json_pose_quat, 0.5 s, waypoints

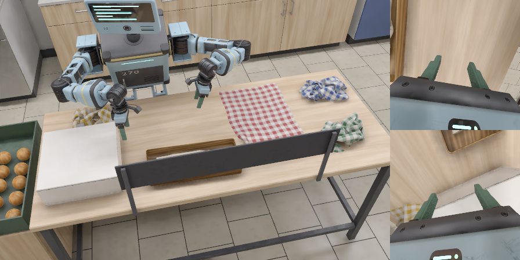R 579 -104 175, 9 1 -100, 98 -17 9, 84. L 427 267 154, 0 -26 -97, -100 0 0, 60. Base. Camera 1819 25 1386, -69 11 -71, 19 98 -3
{"right": {"position": [0.579, -0.104, 0.175], "rotation": [0.025, 0.765, 0.642, 0.039], "gripper": 0.084}, "left": {"position": [0.427, 0.267, 0.154], "rotation": [0.092, 0.700, -0.703, 0.091], "gripper": 0.060}, "base": [0.000, 0.000, 0.000]}

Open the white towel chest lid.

{"right": {"position": [0.567, -0.119, 0.176], "rotation": [0.022, 0.829, 0.556, 0.054], "gripper": 0.081}, "left": {"position": [0.427, 0.268, 0.153], "rotation": [0.092, 0.699, -0.703, 0.092]}, "base": [0.000, 0.001, 0.000]}
